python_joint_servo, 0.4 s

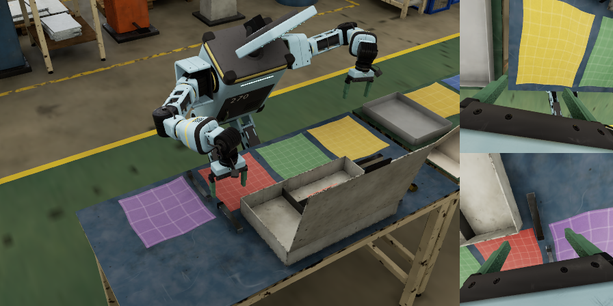R joints 126 50 -83 72 89 -101 24, 602 -402 146, 0 0 -100, -3 -100 0, 110. L joints 52 96 -6 124 109 -90 28, 374 404 162, 7 -18 -98, -11 -98 17, 110. Torso joints 341. Base. Camera 1701 -1045 1272, -68 41 -61, 51 86 -1
right.servo_j([2.202, 0.873, -1.446, 1.259, 1.560, -1.760, 0.421])
right.gripper.move(0.110)
left.servo_j([0.914, 1.672, -0.108, 2.163, 1.904, -1.574, 0.493])
left.gripper.move(0.110)
torso.move(0.341)
base.move(0.000, 0.000, 0.000)

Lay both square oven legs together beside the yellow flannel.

right.servo_j([2.201, 0.873, -1.446, 1.257, 1.560, -1.759, 0.420])
left.servo_j([1.140, 1.455, -0.332, 1.983, 1.835, -1.610, 0.218])
